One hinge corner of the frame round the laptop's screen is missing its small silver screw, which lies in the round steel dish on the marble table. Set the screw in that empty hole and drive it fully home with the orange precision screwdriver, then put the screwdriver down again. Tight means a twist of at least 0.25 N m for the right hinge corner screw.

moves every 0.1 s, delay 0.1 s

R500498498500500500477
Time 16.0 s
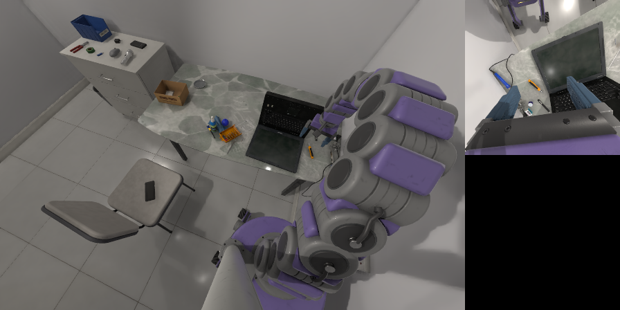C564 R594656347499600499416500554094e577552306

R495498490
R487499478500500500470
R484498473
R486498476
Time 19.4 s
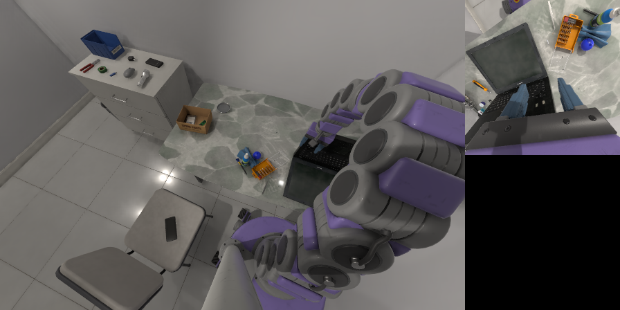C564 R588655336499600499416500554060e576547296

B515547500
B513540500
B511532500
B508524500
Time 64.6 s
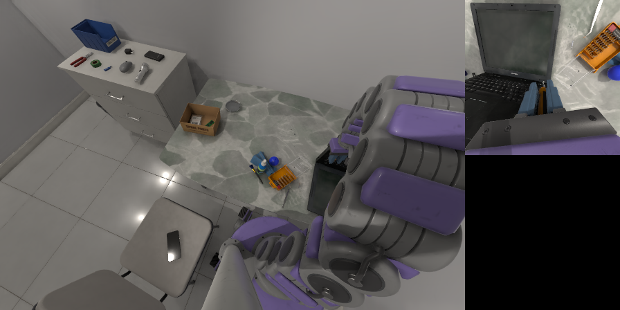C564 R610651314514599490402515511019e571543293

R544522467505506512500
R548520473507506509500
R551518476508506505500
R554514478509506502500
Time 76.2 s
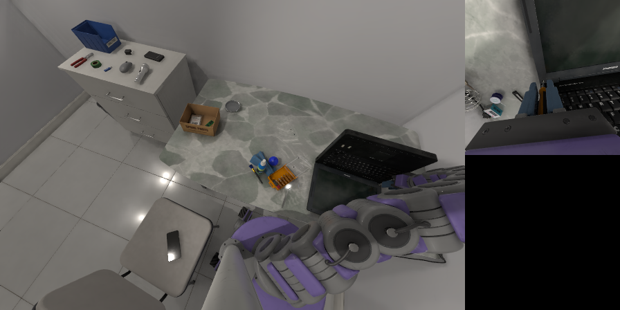C564 R686684299508598520407500536019e639583267

hold
hold
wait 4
R499498499
R498498498
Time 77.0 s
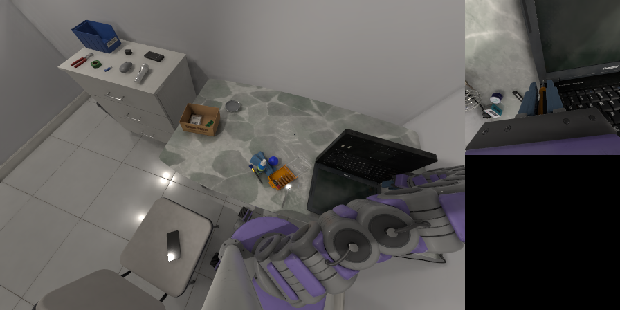C564 R686683299508598520407500536019e638583267

R498499498
hold
R499500500
hold
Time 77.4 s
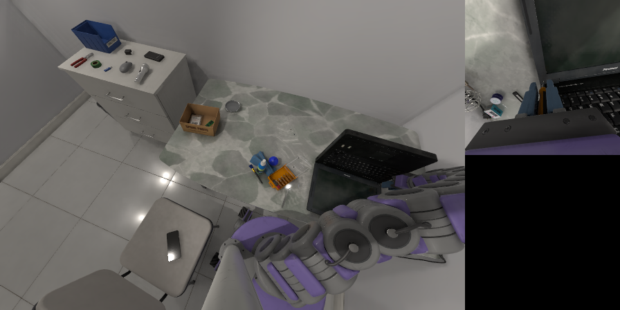C564 R685684298508598520407500536019e638583267

R499500500
R499498500
hold
hold
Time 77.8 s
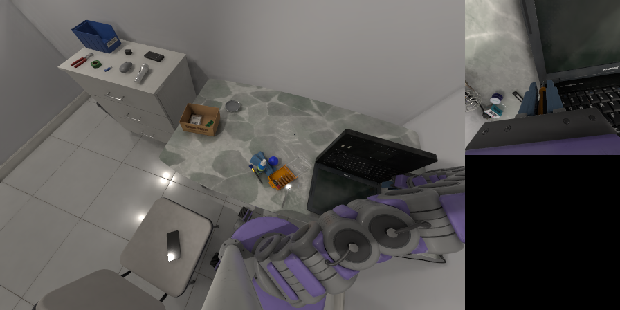C564 R685684298508598520407500536019e639583267

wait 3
R499499500
R499501500
hold
hold
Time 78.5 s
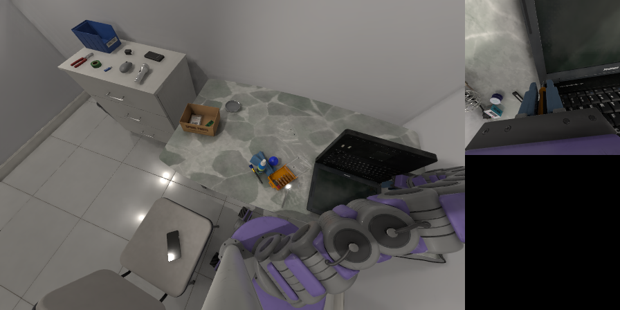C563 R686684298508598520407500536019e639583267

hold
R499500500500501500500
R499500500499499499500
R500500500498487497500
R501500499497473495500
R502500499497467494500
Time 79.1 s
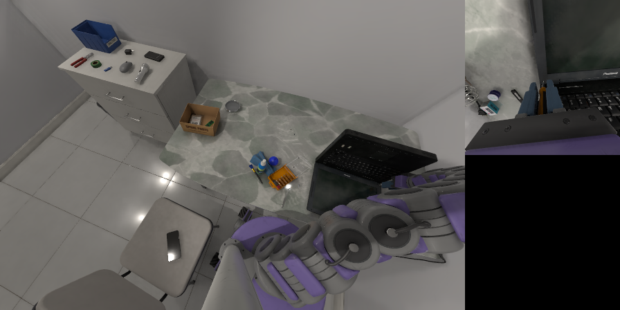C563 R686684298508598520403503524019e639583267

R502500500497468493500
R501500500498480495500
R499500500499493498500
hold
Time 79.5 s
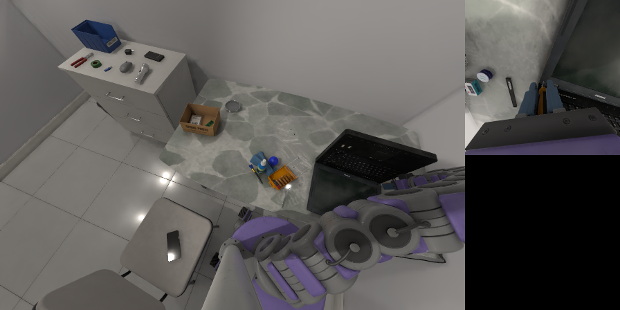C563 R687684298508598520401511488019e639584267

hold
R499503500
R500505501500502501500
R499505501500512503500
R498505501501523505500
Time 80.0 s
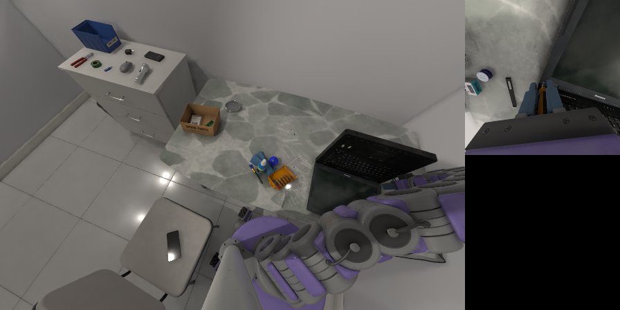C563 R687684299508597521401510488019e640584267

R497505501502530506500
R496505501502533507500
R497505501502535507500
R497505501502535507500
